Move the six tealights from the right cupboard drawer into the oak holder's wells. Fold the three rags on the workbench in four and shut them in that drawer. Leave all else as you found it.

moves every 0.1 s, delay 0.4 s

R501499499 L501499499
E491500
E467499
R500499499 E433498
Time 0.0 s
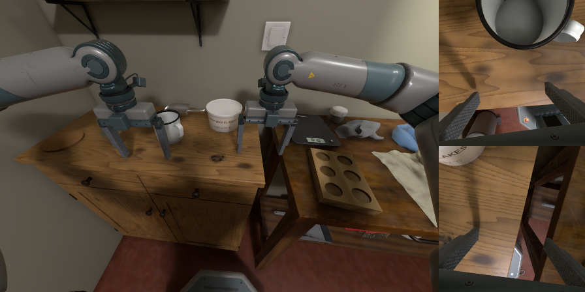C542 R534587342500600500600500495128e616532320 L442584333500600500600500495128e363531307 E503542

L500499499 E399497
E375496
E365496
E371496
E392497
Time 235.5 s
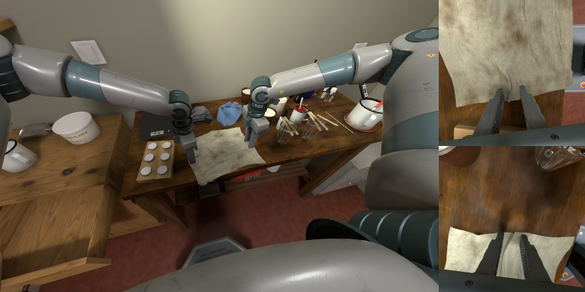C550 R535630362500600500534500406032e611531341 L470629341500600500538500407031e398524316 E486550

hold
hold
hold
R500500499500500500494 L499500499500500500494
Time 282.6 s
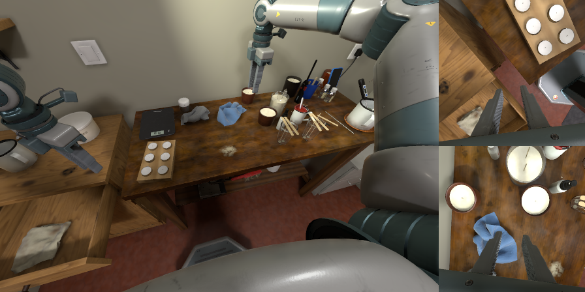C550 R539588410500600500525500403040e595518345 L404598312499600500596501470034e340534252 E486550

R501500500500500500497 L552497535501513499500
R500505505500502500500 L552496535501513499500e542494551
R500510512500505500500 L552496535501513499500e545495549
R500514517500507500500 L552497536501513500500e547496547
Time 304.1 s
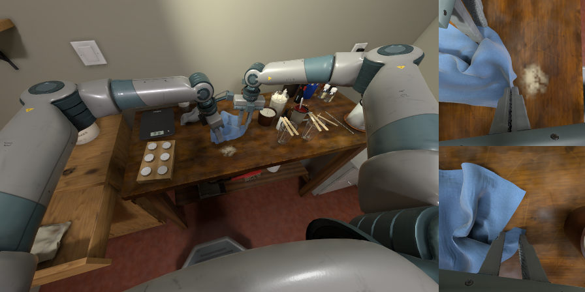C550 R529630388496600500600504504027e605540346 L501623362523597508539498408002e408551322 E486550

hold
hold
R501501498500500499496
hold
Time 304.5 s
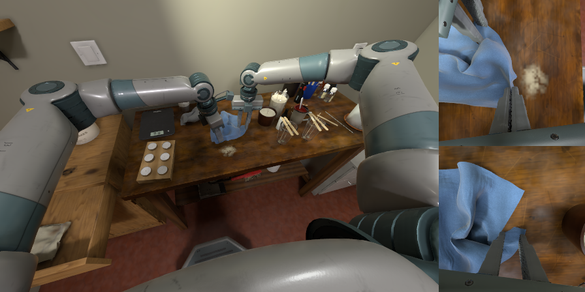C550 R529630388499600500600501503027e601538347 L502623362523597508539498408002e408551322 E486550

hold
hold
R500501499500500499495
R500500499
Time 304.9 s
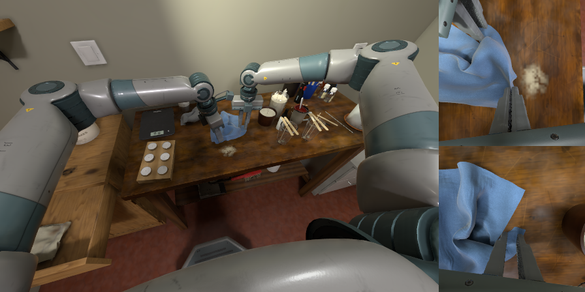C550 R530630388499600500600501503018e601538347 L502623362523597508539498408002e408551322 E486550

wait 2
R501500499500500499493
R501500498500500499493
R500500498500500500495
hold
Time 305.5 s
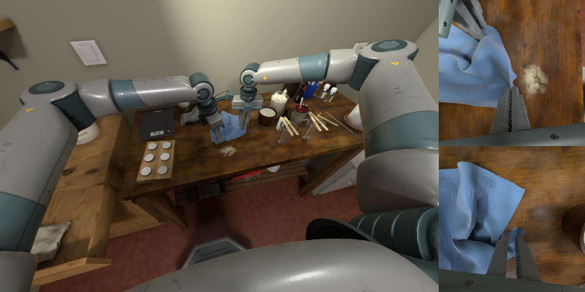C550 R529629388500600500600500503013e601538347 L501623362523597508539498408002e408551322 E486550

hold
hold
hold
R501495497
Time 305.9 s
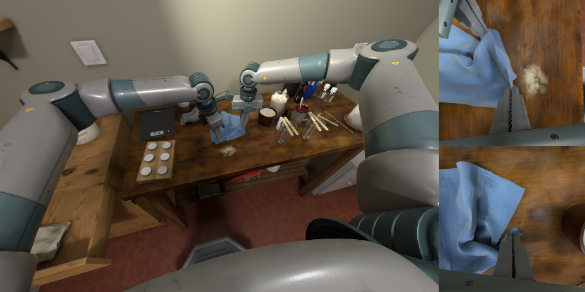C550 R530629388500600500600500503002e601538347 L501623362523597508539498408002e408551322 E486550

R502490495500501500500
R503485493500507500500
R504483491500514500500
R505482489500520500500
R506483488500521500500
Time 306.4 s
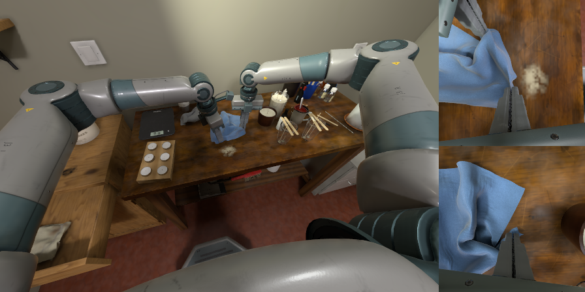C550 R530629387500600500600500503002e601538347 L501623362523597508539498408002e408551322 E486550

R505487491500516499500
hold
hold
hold
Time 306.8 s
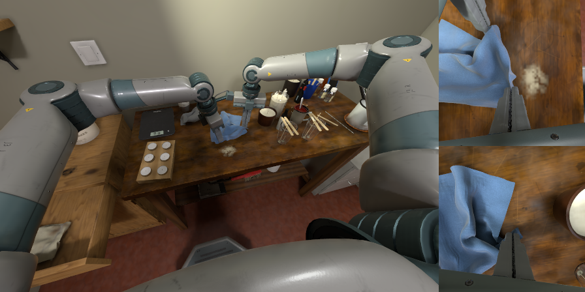C550 R531624385500600500599500487002e604536346 L501623362523597508539498408002e408551322 E486550

hold
hold
R500492496500507502500 L498492499500502501500
R501486492499514503500 L496485501500503501500
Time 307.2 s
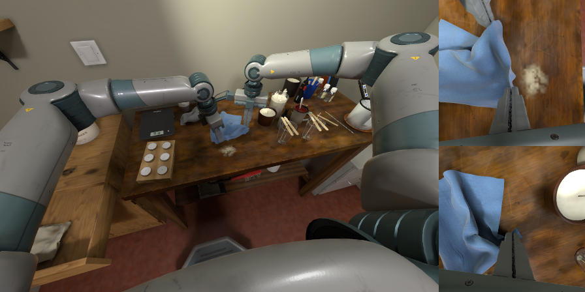C550 R533622383501600500597499477002e605534344 L501623362523597508539498408002e408551322 E486550

R502481490498519504500e507499496 L494480503500504501500e501487500
R503480488498520503500e509490493 L494479502500505501500
R503480489498520503500 L493479503501505501500
R502480489498520503500 L493479503501505501500
R502480489497520504500 L493479503501505501500
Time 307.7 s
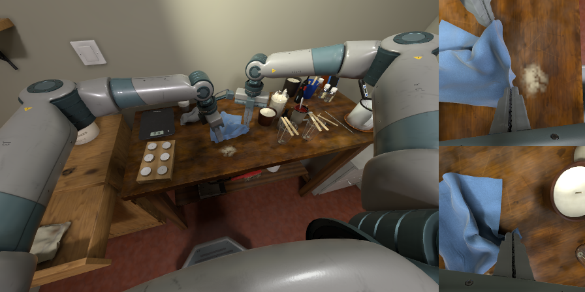C550 R533620382499600500596501470002e607533343 L501621362523597507537498407002e408549322 E486550

R502480489497520504500 L493479503500505501500
R502478489498521504500 L493478501500505502500
R501476488498521503500 L493476499500505501500
R498471486497520503500 L492471494
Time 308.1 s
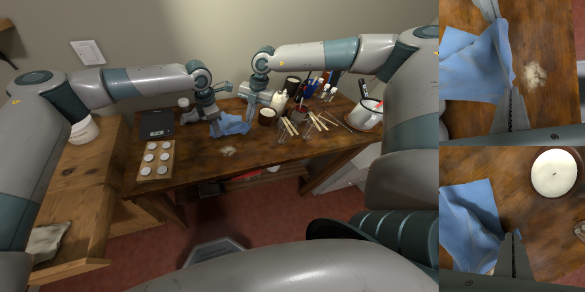C550 R534613379495600498586503449002e611530341 L499614364522597506532499405002e407545322 E486550

R495467484496520503500 L491466489
R493463482496520502500e504483493 L489463484e490477493
R491460480496520502500e501480493 L489461481
R491459480496520502500 L489459481
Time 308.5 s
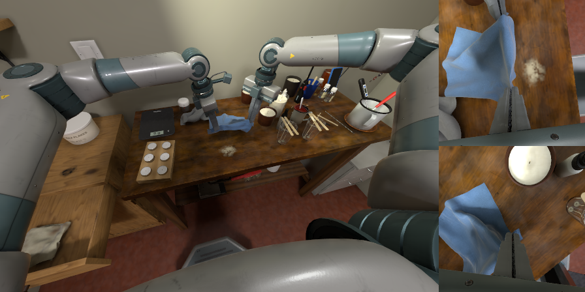C550 R535607376490599497571505430002e616528337 L497607365521598505526499404002e407541321 E486550

R491459480496520502500 L489459480
R491459480496520503500 L490459480
R491459480496519503500 L490459480
R492461479497513502500 L491461478
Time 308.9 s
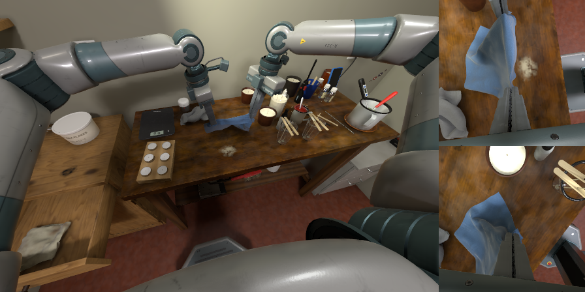C550 R533595371486599496552504415002e618523334 L494595361521598505525500403002e403533319 E486550

R493463479e498481493 L492463478
R494465478499502500500 L492465478
R494467479 L493467479e494479490
R496477485 L495477484
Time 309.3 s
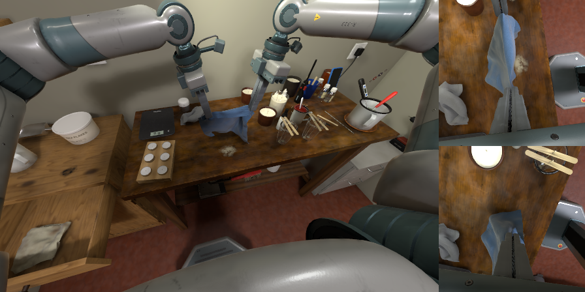C550 R530581364482598495531501405002e619517331 L490582355521598505525500403002e399526316 E486550

R498487491
hold
hold
hold
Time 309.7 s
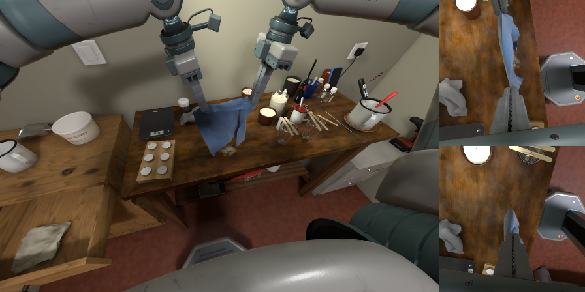C550 R528569358481598495525500403002e619510328 L488570348521598505525500403002e396518313 E486550

hold
R499499498
hold
L499498498
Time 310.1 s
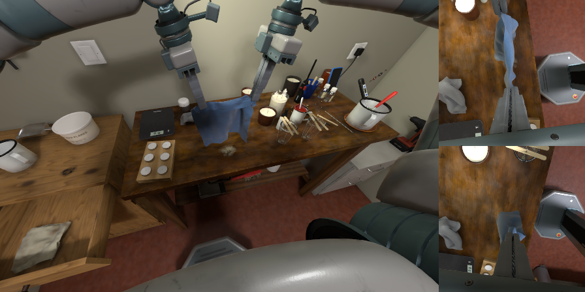C550 R528566356481598495526500403002e619509328 L488567346521598505525499403002e396516311 E486550

hold
hold
L499499498
hold
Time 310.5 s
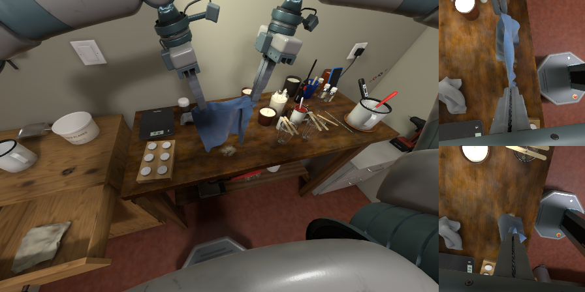C550 R528566356481598495526500403002e619509328 L488567346521598505525499403002e396516312 E486550

hold
hold
hold
hold
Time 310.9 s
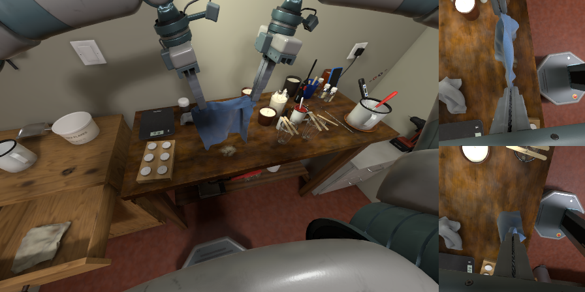C550 R528566356481598495526500403002e619509328 L488567346521598505525499403002e396516311 E486550

hold
hold
hold
hold
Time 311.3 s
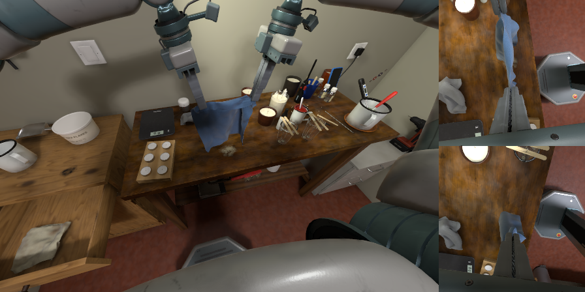C550 R528566356481598495526500403002e619509328 L488567346521598505525499403002e396516311 E486550

hold
hold
hold
hold
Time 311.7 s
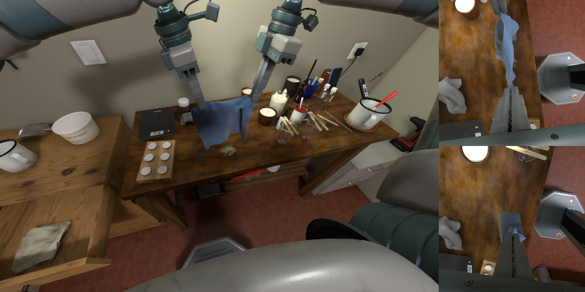C550 R528566356481598495526500403002e619509328 L488567346521598505525499403002e396516311 E486550

hold
hold
hold
hold
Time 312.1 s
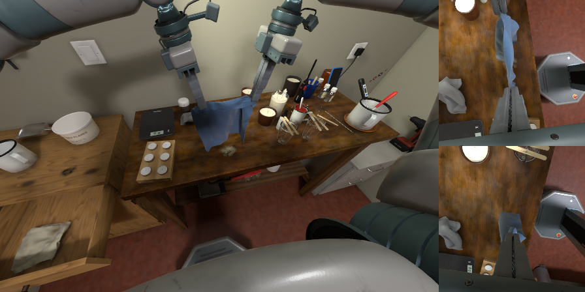C550 R528566356481598495526500403002e619509328 L488567346521598505525499403002e396516311 E486550

hold
hold
hold
hold
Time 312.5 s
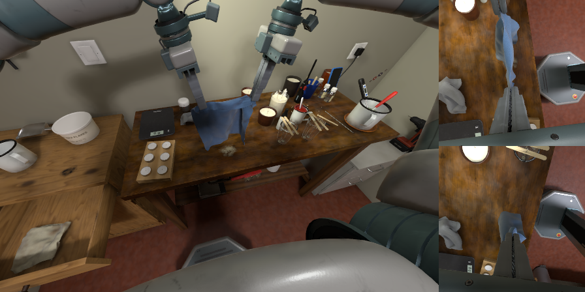C550 R528566356481598495526500403002e619509328 L488567346521598505525499403002e396516311 E486550

hold
hold
hold
hold
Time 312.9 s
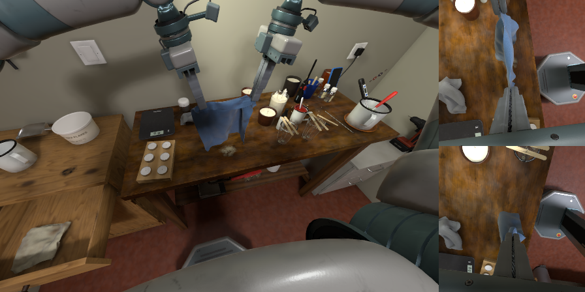C550 R528566356481598495526500403002e619509328 L488567346521598505525499403002e396516311 E486550

hold
hold
hold
hold
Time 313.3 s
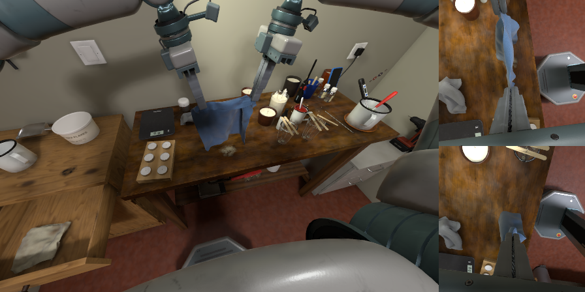C550 R528566356481598495526500403002e619509328 L488567346521598505525499403002e396516311 E486550

hold
hold
hold
hold
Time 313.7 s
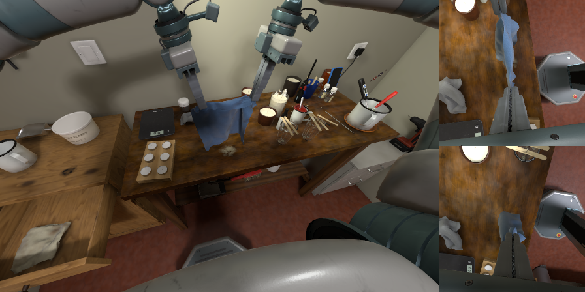C550 R528566356481598495526500403002e619509328 L488567346521598505525499403002e396516311 E486550

R500499498502494500500 L499500497
R500500497503488500500 L499500496
R501500496504482501500 L499501495
R501501496504480501500 L499501495
R501500496504480501500 L499501494
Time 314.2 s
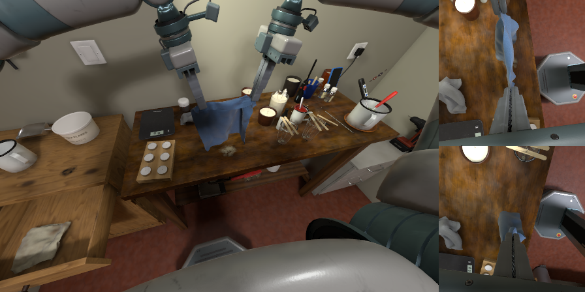C550 R528566356481598495526500403002e619509328 L488567346521598505525499403002e396516311 E486550

R501500496504480501500e500504502 L499501494
R501501496504480501500e501503501 L499501494
R501501496504480501500 L499501495
R501501496504480501500 L499500496
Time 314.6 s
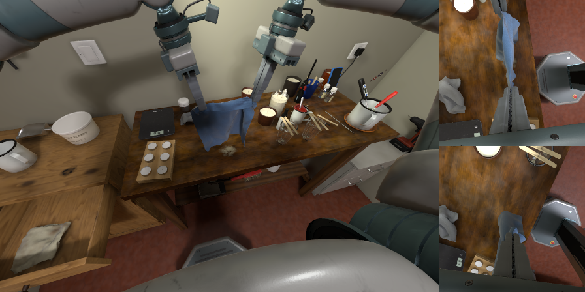C550 R528567355481598495544504411002e620511328 L488567345521598505525500403002e395516311 E486550

R501500496504481501500
R500499497503486500500
hold
R500499498
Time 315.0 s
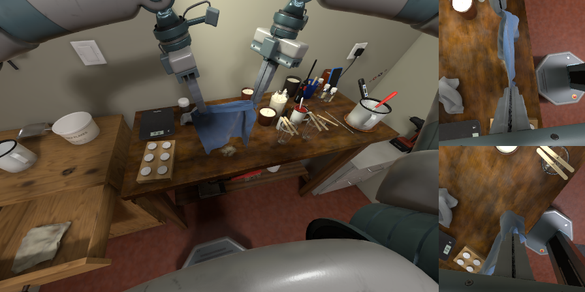C550 R529568354481598495564509424002e621512328 L488568343521598505525500403002e395516311 E486550

hold
hold
hold
hold
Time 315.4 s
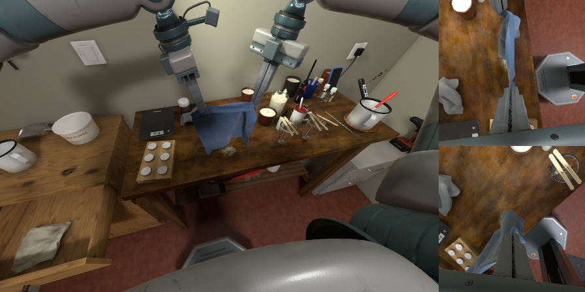C550 R529568354481598495574511434002e621513328 L488568343521598505525499403002e394516311 E486550

hold
hold
hold
hold
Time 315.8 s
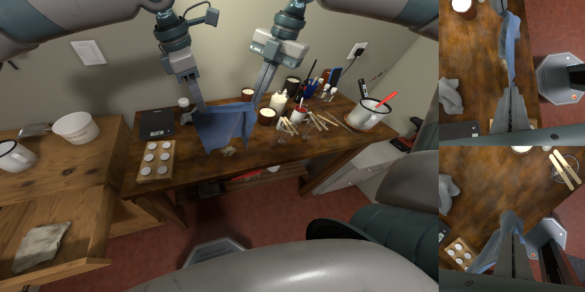C550 R529568354481598495575511434002e621514328 L488568343521598505525499403002e395516311 E486550

hold
R499508501 L496508501
R497516504 L494516504
R495524507 L492524507
R494526511 L491526511
R494527517e491510511 L490527516
R493527522e489509512 L490527522501500501500
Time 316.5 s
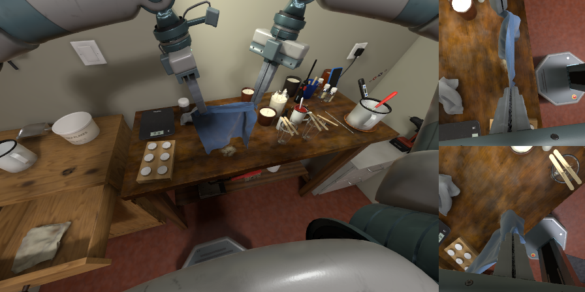C550 R529568354481598495575512434002e621514329 L488568343521598505525500403002e394517311 E486550

R493528528 L489528527
R492528531 L489528531
R492528532 L488528532
R492526532 L489526532
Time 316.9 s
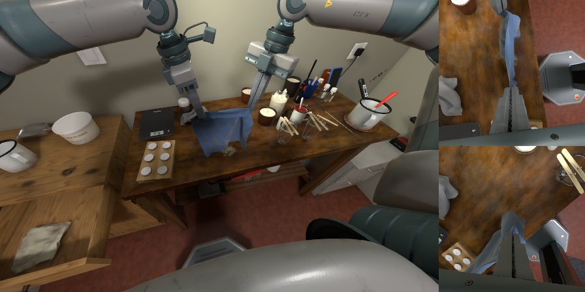C550 R527577358481598495575511434002e619517331 L486577347522598505525499403002e393523312 E486550

R493525531 L489525531e505518506
R493524530 L490524530e507515506
R493523529 L490524529
R493522529 L490522528
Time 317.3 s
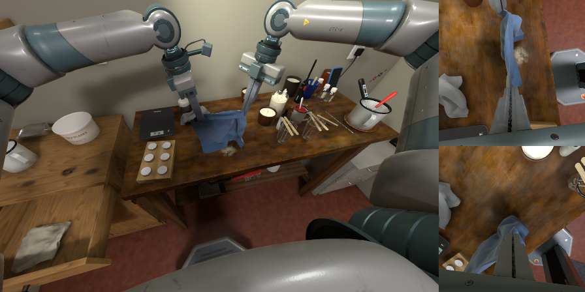C550 R524586368481598495575511434002e615521336 L483586357521598505525500403002e393530314 E486550

R494520526 L490520526
R494517524e483508511 L490517523
R495515521e484508510 L491514521
R496512519e484505509 L492512519
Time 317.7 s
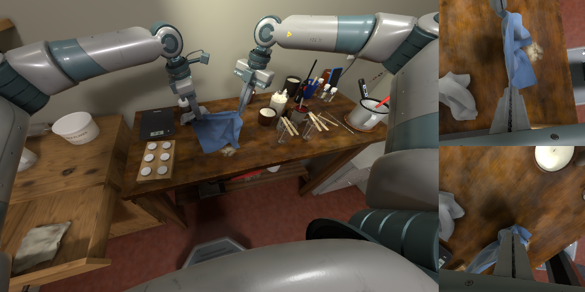C550 R522595378481598495575511434002e609525341 L480595367521598505525500403002e395535316 E486550

R496512518 L492512518
R496511518 L493511517
R497508513 L494508513
hold
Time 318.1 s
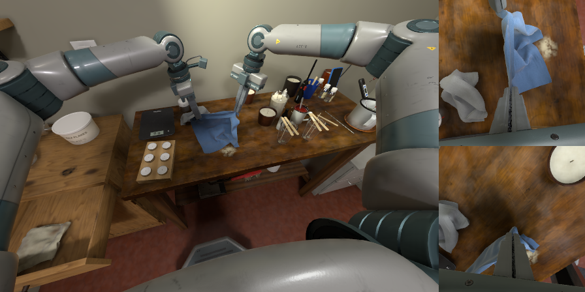C550 R519601386481598495575511434002e604529344 L478601375521598505525500403002e398539318 E486550

hold
hold
hold
hold
